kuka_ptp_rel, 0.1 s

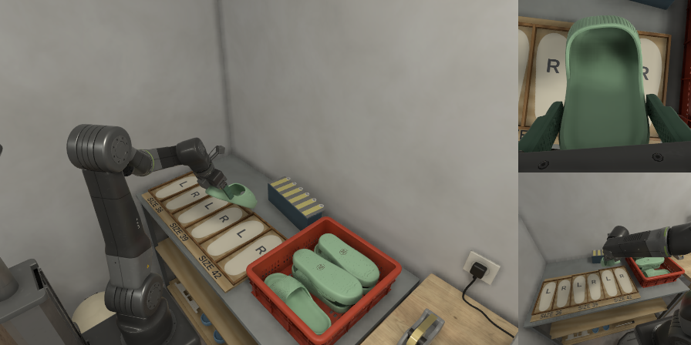R joints -39 14 102 -20 48 39, 471 179 284, 38 -1 -92, 18 -98 8, 87. Torso joints 486. Base. Camera -20 -688 1034, 51 65 -56, 78 -63 -3

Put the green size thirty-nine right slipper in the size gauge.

PTP_REL {A1 -2.60, A2 1.87, A3 -0.22, A4 -2.55, A5 -1.12, A6 7.18}
GRIP(81.8)
